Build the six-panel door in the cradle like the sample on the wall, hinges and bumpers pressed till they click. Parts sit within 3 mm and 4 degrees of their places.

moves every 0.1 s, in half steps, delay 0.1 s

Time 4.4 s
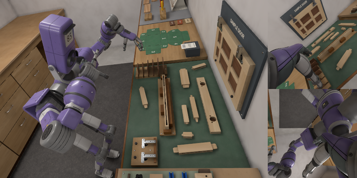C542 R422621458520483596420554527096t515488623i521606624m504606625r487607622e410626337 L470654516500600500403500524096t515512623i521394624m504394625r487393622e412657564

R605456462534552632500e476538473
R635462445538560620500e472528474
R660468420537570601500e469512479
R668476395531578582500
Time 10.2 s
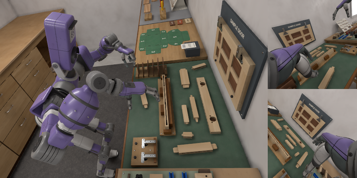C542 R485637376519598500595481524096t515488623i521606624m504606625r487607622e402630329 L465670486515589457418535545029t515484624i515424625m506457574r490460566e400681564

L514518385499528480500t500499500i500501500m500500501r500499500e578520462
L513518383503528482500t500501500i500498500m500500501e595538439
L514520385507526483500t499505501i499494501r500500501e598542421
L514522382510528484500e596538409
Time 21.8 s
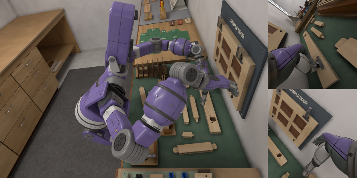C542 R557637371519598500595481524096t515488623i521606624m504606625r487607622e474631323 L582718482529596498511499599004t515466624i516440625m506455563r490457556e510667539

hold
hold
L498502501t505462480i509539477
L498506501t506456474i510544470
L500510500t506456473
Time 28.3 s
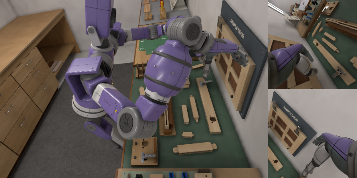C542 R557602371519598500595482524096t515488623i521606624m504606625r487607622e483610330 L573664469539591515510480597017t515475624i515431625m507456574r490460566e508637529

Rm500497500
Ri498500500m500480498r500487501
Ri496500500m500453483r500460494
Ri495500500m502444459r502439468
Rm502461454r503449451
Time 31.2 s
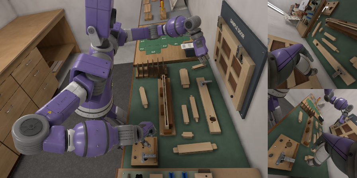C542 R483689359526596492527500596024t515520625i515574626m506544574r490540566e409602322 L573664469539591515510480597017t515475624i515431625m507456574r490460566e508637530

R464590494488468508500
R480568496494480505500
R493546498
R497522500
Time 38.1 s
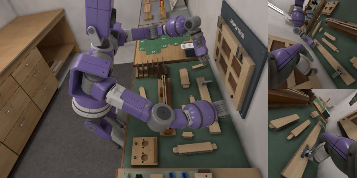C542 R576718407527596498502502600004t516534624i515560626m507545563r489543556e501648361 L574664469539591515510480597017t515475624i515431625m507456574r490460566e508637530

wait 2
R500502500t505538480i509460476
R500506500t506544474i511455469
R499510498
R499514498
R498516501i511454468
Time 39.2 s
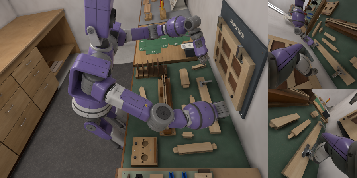C542 R577719407527596499502501600002t515537623i515563625m507546562r489543556e501649363 L573664469539591515510480597017t515475624i515431625m507456574r490460566e508637530

R497528503
R497528503
R497532503
R497534503
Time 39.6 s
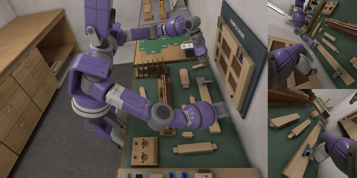C542 R577720407527596499502501600002t515537622i515563625m507546562r489543556e501649363 L573664469539591515510480597017t515475624i515431625m507456574r490460566e508637529

R497536503
R495538504
R495540504
R497542503
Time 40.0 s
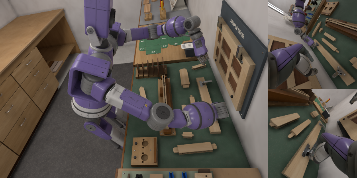C542 R577720407527596499502500600002t515537623i515563624m507546562r489543556e501649364 L573664469539591515510480597017t515475624i515431625m507456574r490460566e508637529

R504502499500500500500 L506504500
hold
hold
hold
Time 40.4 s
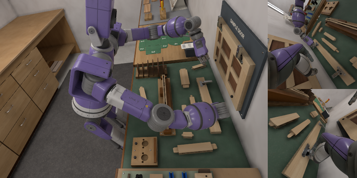C542 R577719407527596500502500600002t515537623i515563625m507546562r489543556e500650363 L574665469539591515510480597017t515475624i515431625m507456574r490460566e508638530

hold
R501506502498500501500
R500500500500500500500
hold
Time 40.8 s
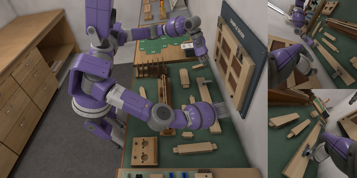C542 R577719407527596500502500600002t515537623i515563625m507546562r489543556e501649363 L573664469539591515510480597017t515475624i515431625m507456574r490460566e508637530

R502502499
hold
R500504500t503527487i506468486 L501506502t500504500i500497500
R500506500498500501500t501505499i501494499 L505522506499496498500
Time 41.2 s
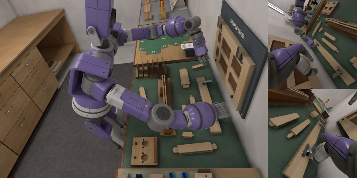C542 R577719406528596500502499600002t515538623i515563625m507546562r489543556e500649363 L573664469539591515510480597017t515475624i515431625m507456574r490460566e508637530

R500508500t500499500i500501500 L509542513495494497500
R500508500t500499500i500502500 L514566525488498495500
Rt500499499i500502499 L520584533482500494500
Rt500498500i500502500 L534592534480502496500
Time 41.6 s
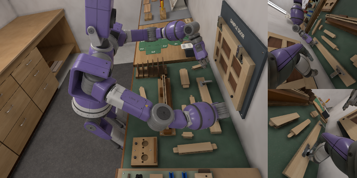C542 R577720407527596500502500600006t515535623i515566625m507546562r489543556e501650363 L577678473542591508507488599022t515479624i515428625m507456574r490460566e502644533

R497496500t500489500i500508500m500499503r500499503 L545598530485504497500
R494480500t500487501i500511501m500499506r500499505 L549600526489502499500
R499466498500502497500i500508500r500499505 L548598525490500501500
R516460500500506487500t500495501i500501500m500500506r500499506 L540590521492498499500
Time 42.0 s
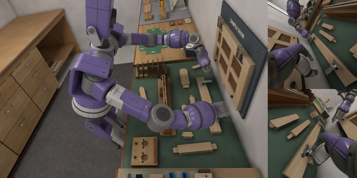C542 R577717406528596499502500600020t515524624i515575625m507544567r489542559e500649361 L586696479542591499508497600022t515479624i515428625m507456574r490460566e502650529

R533468501499508480500i500497500m500500505 L529578515
R537490500499506480500m500499505r501499504 L515556508500500500500
R528508499498504486500 L507534502500500500500
R514508498499504493500 L502514499
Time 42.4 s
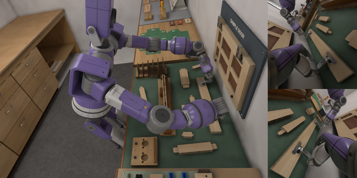C542 R584712406539592497507500600022t515521624i515573625m507544573r490541565e499647359 L591711481542591496508500600022t515479624i515428625m507456574r490460566e505654520

hold
R500500500 L500500500
hold
hold
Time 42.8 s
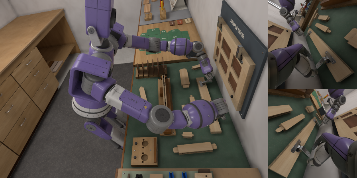C542 R585713406541591496508501600022t515521624i515573625m507543574r490540566e499648359 L591712481542591497508500600022t515479624i515428625m507456574r490460566e505655519

hold
R500514503502498499500t500501500i500499500 L496514501t500497500i499501500
R501528504t500505500i500496500 L494528502t500494500i499505500
R503532503500498500500 L498534501500498500500i500505500
R506524500t500504500i500496500 L504526502t500495500i500506500
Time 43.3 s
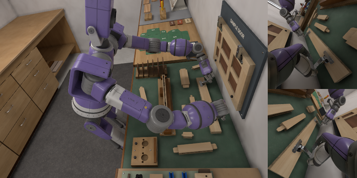C542 R585716407542591497507500600020t515523624i515572625m507543574r490540566e499650361 L590715482542591497508500600019t515476624i515429625m507456574r490460566e505656518

R503516500t500504500i500496500 L503518500t500496500i500506500
Rt500504500i500496500 Lt500496500i500505500
Rt500504500i500496500 Lt500496500i501506500
R500500500t500504500i500496500 Lt500496500i501506500
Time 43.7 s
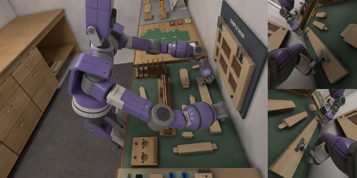C542 R586719407542591497507500600012t515528624i515567625m507543574r490540566e500651364 L591719482542591497507500600010t515471624i515436626m507456574r490460566e505656515

Rt500504500i500496500 Lt500496500i500501500
Rt500504500i500496500 Lt500499500i500503499
Rt500504500i499500500 Lt500496499i501508498
Rt500501499i500498499 Lt501492497i502513496m500500497r500499498
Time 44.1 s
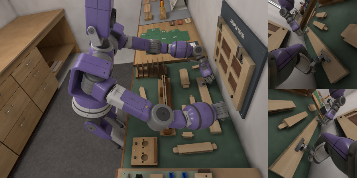C542 R586719407542591497507500600006t515533625i515563626m507543574r490540566e500651364 L591719482542591497507500600006t515468625i515438626m507456574r490460566e505656516

Rt500505498i501493498m500500499r500500499 Lt501489496i503515495r500500497
Rt501509497i502488497m500500497r500500497 Lm500500497r500500497
Rt501510497i502488496 Li502513496m500500497r500500497
R500494500m500500497r500500497 L498494501m500500497r500500497
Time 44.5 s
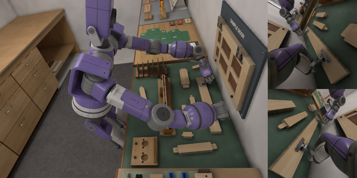C542 R586719407542591497507500600004t515534624i515562625m507544572r490541564e500651364 L591719481542591497507500600005t515467624i516439626m507456571r490460563e505656515

R499488498i502489497m500500497r500500497 L497488503500500503500m500500497r500500497
R496480498500500503500m500500497 L496480501501500504500
R492474499501500507500m500500497r500500497 L493474501501500507500m500500497r500499497
R487468500501500507500e502476477 L489468502501500507500
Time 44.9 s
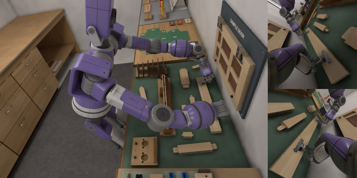C542 R585715407540592497507500600004t516534624i516562625m507544568r490541560e500650362 L590715482539592497507500600005t516467624i516439626m507456567r490459559e505655517

R482466500501500507500m500500497r500501497 L484466503501500507500
R477468501501500510500 L476468502499500508500m500500497r500499499e492488531
R474474501501500510500i501488496m500500497 L474472504501500510500e492490531
R474478501501500507500m500501498r499501499 L476478502499500508500e491494526
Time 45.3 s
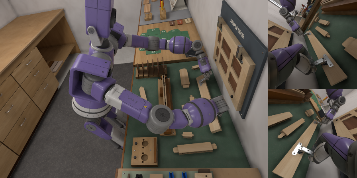C542 R580709407534594498507500600004t516534624i516562626m507544565r490542557e499645356 L585709482534594498507500600005t516467624i516439626m507456564r490458557e503653524

R476486500501500507500 L476486502501500507500m500499499r500499499
R477488501 L476488502
R479494500 L479494503
R487498500 L487496500498500501500
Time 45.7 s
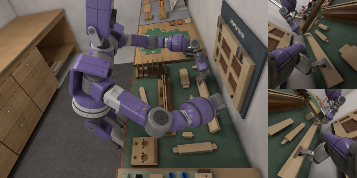C542 R575707408531595498507500600004t516534624i515562625m507545563r489542556e498644353 L580707482531595498507499600005t516467624i516439626m507455563r490457556e501653527

R494500500
hold
R500498500
L498500501
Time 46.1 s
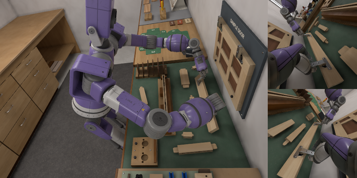C542 R574707408531595498507500600004t516534624i515562625m507545563r489542556e497644351 L579706482531595498507500600005t516467624i516439626m507455563r490457556e500654529

hold
hold
hold
hold
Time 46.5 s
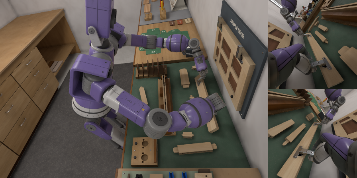C542 R574706408531595498507500600004t516534624i515562625m507545563r489542556e497644352 L579706482531595498507500600005t516467624i516439626m507455563r490457556e500654529

hold
hold
R497490500500500497500t500513496i503484495 L498490501500500497500t500486496i503518494
R494484500499500493500t502528488i506470486m500500501r500500501 L494482500501500492500t502472488i506532485m500501502r500500501
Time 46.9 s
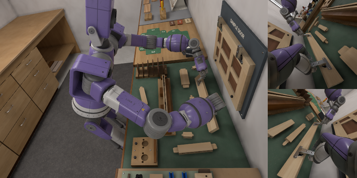C542 R574706408531595498507500600004t516534624i515562625m507545563r489542556e497644352 L579706482531595498507500600005t516467624i516439626m507455563r490457556e500654529

R489486499498500483500t505541476i509458473 L487486500498500483500t505458476i510544471
R483494499498500476500t506543475i510457472r500501500 L481494503498500476500t506456474i510545469m499500500
R479498500496500471500t506543474i510456471m500500499 L479498503498500470500t506456474
R477500501497498469500t506542475 L477500501498500467500t506457475m500499499r500500499
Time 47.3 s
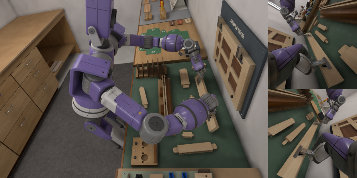C542 R572704408545589497507500600002t515536623i515562625m507545564r489543557e493643346 L577704483545589497507500600003t516465623i516439626m506455564r490457557e494655534

R477504501498498467500r500500499 L476504500498500467500t506458476i511547469m500500499
R477506501498500467500 L476504500498500467500
R476506502498500467500 L476506500497500466500
R474506504498498464500 L477508501497500466500
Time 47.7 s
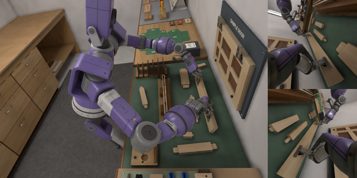C542 R568704408565576496507500600002t516536623i515562625m507545563r489543556e485646339 L573704483565576496507500600003t516464623i515438626m506455563r490457556e483658542

R477508504498498464500 L477510501497500466500
R480510504497500466500 L479508500497500466500
R483508502497500469500 L480510499498500470500
R486508502498500473500 L485510497498500473500
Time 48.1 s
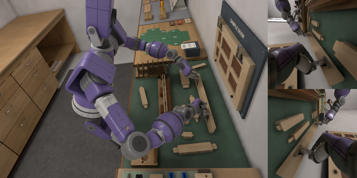C542 R564706408582557495506500600002t516536623i515562625m507545563r489543556e473656337 L569705483582557494507500600003t515464623i515438626m506455563r490457556e472661547

R489508502497500479500 L487508498499500480500
R493506501498500486500 L493506498500500487500
hold
R500502503 L499502498499498498500
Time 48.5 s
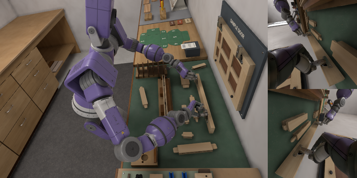C542 R562706408589546495506500600002t516536623i516562625m507545563r489543556e464664339 L567706483589545494507500600003t516464623i515438626m506455563r490457556e466663547

hold
hold
L500500497
hold
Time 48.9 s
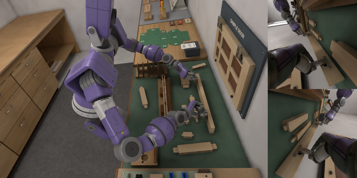C542 R562706408589545495506500600002t516536623i516562625m507545563r489543556e464665339 L567706483589545495506500600003t515464623i515438626m506455563r490457556e466663547

hold
R503500500499500496500 L503500497499500496500
R504498499498500491500 L503500497498500491500
R504500499498500491500 L503502497498500491500
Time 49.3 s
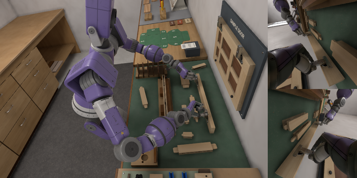C542 R562706408590543495506500600002t516536623i515562625m507545563r489543556e464665340 L567706483590543494506500600003t515464623i515438626m506455563r490457556e466663547

R504500502498500491500 L503502497499500493500
R504500502 L503500497499500496500
hold
hold
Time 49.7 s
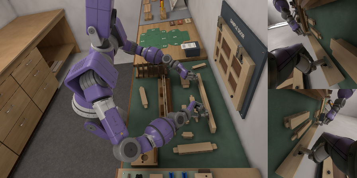C542 R563706408592539494506501600002t516536623i516562625m507545563r489543556e462667341 L568706483592539494506500600003t515464623i515438626m506455563r490457556e464667545

hold
hold
R498500501499500498500 L500504497
R500502503499500496500 L499508498499500498500
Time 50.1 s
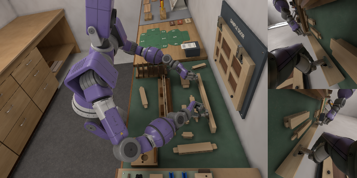C542 R563706408592539494506501600002t516536623i515562625m507545563r489543556e462667341 L568707483592539494506500600003t515464623i515438626m506455563r490457556e463667544

R500506503 L499510498497500497500
R500508503 L499508498t505459476i511548468
R501508502 L499508498
R501508502 L500510497
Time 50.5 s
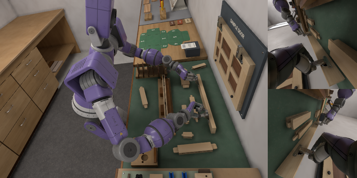C542 R563707408593537494506501600002t516536623i516562625m507545563r489543556e461669342 L567708483593537494506501600003t515464623i515438626m506455563r490457556e462670542

R498508501 L500508497
L499506498
hold
R501504502t505541476
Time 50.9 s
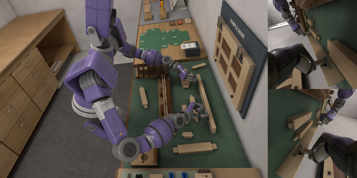C542 R563708408593537494506501600002t516536623i515562625m507545563r489543556e461669342 L567709483593537494506501600002t514464623i515438626m506455563r490457556e461671541

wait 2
Rt503533484i507464481 Lt504468484i508539479
Rt501512496i502486496 L500502500500500500500t501488496i502515495
Rt500499500i500501500 Lt500501500i500499500
Ri500502500 Lt500501500i500498500
Rt500499500i500502500 L500500500t500501500i500498500
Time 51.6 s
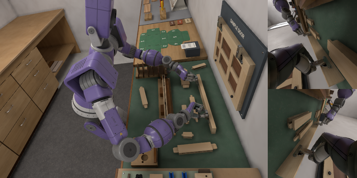C542 R563708408593537494506501600005t515534624i515563625m507545563r489543556e461669343 L567709483593537494506502600005t514466624i515437626m506455563r490457556e461672541

R500498500t501499500i500502500 L500498500t500501500i500498500
R498486501t501494500i500505500m500500502r500499502 L497484500t501506500i500495500m500500502r500501502
R497472500t501489500i500507500m500499506r500499505 L496468501t501510500i500493499r500501505e509468529
R494458500t500490500i500504500m499498507r501497506 L495454504500502503500i500495499m500501507r500501505e518448542
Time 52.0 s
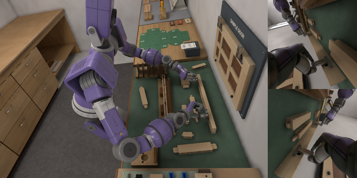C542 R563707408593537494506501600011t516530624i515567625m507544564r489542557e461669342 L567707483593537494506502600011t515470624i515432626m506455564r490458557e461670542

R496448501501502504500t500495500m499499507r501498506 L495442507498502507500i500498500m500500506r500501506e526432549
R501450507506506516500m499500505r500499505 L504440520494504521500m500500506r500501505e531428545
R506456513509512529500m500500502 L516440534492506536500i500501500m500500502r500501504
R511462522512518535500m500501502r500500502 L521440543494504545500t500500501m500500502
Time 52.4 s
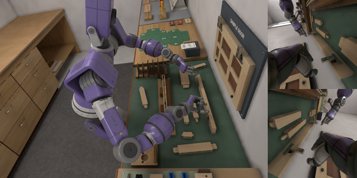C542 R562696409589545492509499600019t516523624i515570625m506543572r490540564e463664339 L567695486588547491508505600020t515477624i515429626m506456571r490459564e466656552

R518462530514522535500 L521436545496498548500m500500502
R519464537514526535500 L521438545500488545500r500500501
R521464543516528534500m500500501e561506553 L524440546504480544500m500500502
R523466551513530531500e565506566 L521448543507472539500
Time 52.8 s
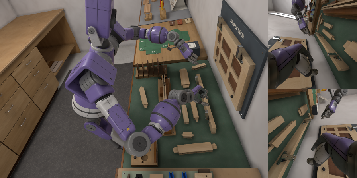C542 R565689416572568484527493596019t516523624i515570625m506544573r490540566e474664344 L571683496568573493501508600019t515477625i515429625m506456572r490460566e474644556

R527466559512532529500 L520452538509466535500m500500502
R524470561511530525500 L516460534509468529500
R521474558508526522500 L515466529508472525500
R517482544505518515500 L511476522506482519500
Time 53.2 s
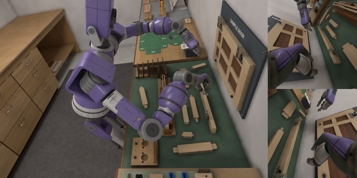C542 R569683428552583477549493587019t516523624i515570625m506543574r490540566e488665360 L574673505547587512477499597019t515477625i515429625m506456574r490460566e481637555

R511488531504512507500 L509484513503490516500
R505494515501506504500 L504492505
L501496502
hold
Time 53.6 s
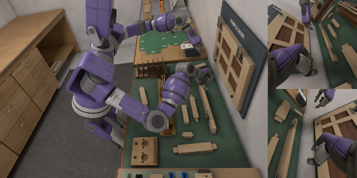C542 R571681434544586475557495582019t516523624i515570625m506543574r490540566e494663370 L575670508538591516471495595019t515477625i515429625m506456574r490460566e486635552

hold
B499500500
B492500500
B478501500
B462501500
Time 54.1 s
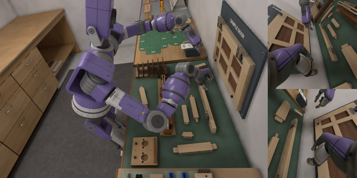C542 R570681434544586475556495582019t516523624i515570625m506543574r490540566e490663370 L574671508538591516471495595019t515477625i515429625m506456574r490460566e482636553

L490494501 B450502500
B445502500
B447502499
B453501499
